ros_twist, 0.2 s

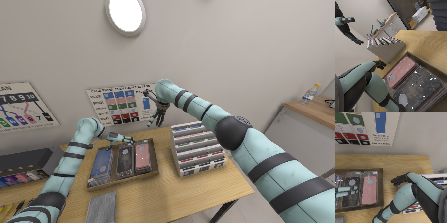R 525 128 295, -49 42 -76, 74 -26 -62, 81, tips 13 -10 103, 20 89 104, 5 90 105. L 471 309 156, 1 -3 -100, -35 94 -3, 81, tips 13 31 89, 18 -109 90, 3 -110 91. Base. Head 6 32. Camera 109 12 674, 82 9 -57, 11 -99 0

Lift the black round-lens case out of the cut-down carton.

right_twist: {linear: {x: 0.000, y: 0.000, z: 0.000}, angular: {x: 0.00, y: 0.00, z: 0.00}}
right_gripper: {position: 0.081}
right_thumb: {thumb_x: 0.000, thumb_y: 0.000, thumb_z: 0.000}
right_index: {index_x: 0.000, index_y: 0.000, index_z: 0.000}
right_middle: {middle_x: 0.000, middle_y: 0.000, middle_z: 0.000}
left_twist: {linear: {x: -0.004, y: -0.001, z: -0.014}, angular: {x: 0.00, y: 0.00, z: 0.00}}
left_gripper: {position: 0.081}
left_thumb: {thumb_x: 0.000, thumb_y: -0.043, thumb_z: 0.030}
left_index: {index_x: 0.000, index_y: 0.045, index_z: 0.034}
left_middle: {middle_x: 0.000, middle_y: 0.048, middle_z: 0.035}
cmd_vel: {linear: {x: 0.000, y: 0.000}, angular: {z: 0.00}}
head: {pan: 0.00, tilt: 0.00}
